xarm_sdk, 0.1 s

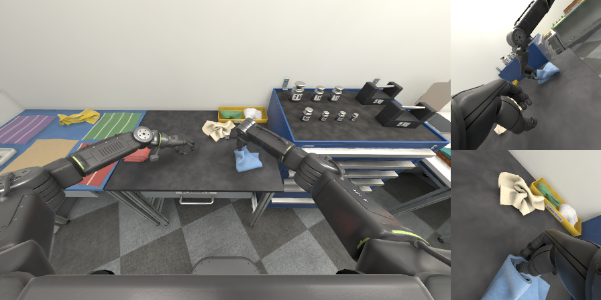R 632 -74 846, -24 0 -97, 97 0 -24, 3, tips 13 28 106, 21 44 106, 6 44 107, -8 34 48, -18 34 43. L 568 171 913, 13 -28 -95, -40 87 -31, 22, tips 13 -22 104, 20 -57 105, 5 -57 105, -8 -34 55, -18 -33 50. Base. Head 0 50. Camera 132 1 1447, 64 0 -77, 0 -100 0
right.set_servo_cartesian([631.8, -74.1, 846.4, -166.2, 0.2, 89.8])
right.set_gripper_position(33)
right.move_thumb(12.5, 28.4, 106.2)
right.move_index(21.3, 44.4, 106.3)
right.move_middle(6.4, 43.9, 106.9)
right.move_ring(-7.9, 34.1, 48.0)
right.move_little(-17.9, 33.9, 43.3)
left.set_servo_cartesian([568.1, 171.5, 913.0, -162.2, 0.1, -155.4])
left.set_gripper_position(232)
left.move_thumb(12.8, -22.2, 104.3)
left.move_index(19.8, -56.6, 105.4)
left.move_middle(5.2, -57.0, 105.3)
left.move_ring(-8.5, -34.3, 55.2)
left.move_little(-17.8, -33.4, 49.8)
base.move(0.0, 0.0, 0.0)
head.move(-0.1, 50.1)

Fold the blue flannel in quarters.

right.set_servo_cartesian([624.3, -81.2, 857.5, -166.7, 0.3, 89.8])
right.set_gripper_position(0)
right.move_thumb(13.6, 48.1, 99.9)
right.move_index(18.2, 35.1, 102.9)
right.move_middle(4.5, 33.8, 101.7)
right.move_ring(-8.9, 34.9, 47.2)
right.move_little(-17.6, 34.0, 43.1)
left.set_servo_cartesian([568.0, 171.4, 913.0, -162.2, 0.1, -155.4])
left.set_gripper_position(231)
left.move_thumb(12.9, -21.4, 104.2)
left.move_index(19.6, -57.3, 105.4)
left.move_middle(4.9, -57.5, 105.3)
left.move_little(-18.4, -33.4, 49.1)
base.move(-0.1, -0.1, 0.0)
head.move(0.0, 50.1)
